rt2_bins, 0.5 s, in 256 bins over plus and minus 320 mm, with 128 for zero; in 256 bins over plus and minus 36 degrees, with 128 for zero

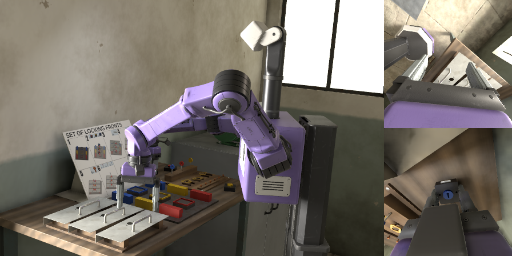R 503 -644 9, 0 0 -100, 68 -73 0, 49. L 450 239 158, 0 0 -100, 100 -4 0, 94. Base. Camera 281 1626 667, 2 -98 -19, -100 -3 6

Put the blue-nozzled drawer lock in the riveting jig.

0 121 132 152 128 128 96 149 128 128 128 128 128 128 0 128 128 128
